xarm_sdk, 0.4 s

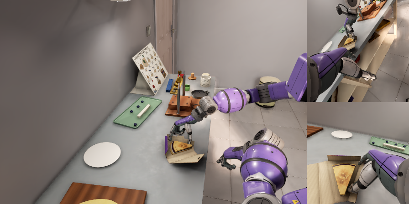R 506 -337 15, 14 38 -91, 95 -33 1, 55, tips 18 -1 124, 16 93 126, 6 43 73, -10 41 65. L 294 -130 43, -4 3 -100, -77 64 5, 56, tips 50 -10 124, 18 -116 119, 5 -47 97, -10 -39 77. Base. Camera 520 534 703, 11 -87 -48, -99 -10 -3
right.set_servo_cartesian([505.9, -337.3, 14.7, 179.6, -23.8, 71.2])
right.set_gripper_position(483)
right.move_thumb(17.7, -1.1, 124.5)
right.move_index(15.6, 93.3, 125.9)
right.move_middle(6.2, 43.5, 72.7)
right.move_ring(-9.7, 40.6, 64.8)
left.set_servo_cartesian([294.0, -130.4, 42.8, 177.1, -0.1, -129.7])
left.set_gripper_position(497)
left.move_thumb(49.5, -10.4, 124.1)
left.move_index(17.9, -116.3, 119.2)
left.move_middle(5.3, -46.7, 96.6)
left.move_ring(-9.8, -38.6, 76.9)
base.move(0.0, 0.0, 0.0)

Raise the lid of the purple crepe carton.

right.set_servo_cartesian([504.4, -336.6, 6.1, 180.2, -23.6, 71.0])
right.set_gripper_position(489)
right.move_thumb(15.3, -1.3, 124.4)
right.move_index(15.6, 94.9, 125.2)
right.move_middle(6.2, 43.5, 72.2)
right.move_ring(-9.7, 40.6, 64.9)
left.set_servo_cartesian([294.8, -130.7, 42.4, 177.1, -0.1, -129.7])
left.set_gripper_position(247)
left.move_thumb(59.4, -101.7, 75.3)
left.move_index(26.6, -143.2, 97.6)
left.move_middle(4.2, -148.0, 107.1)
left.move_ring(-17.2, -141.2, 101.5)
base.move(0.1, 0.0, 0.0)
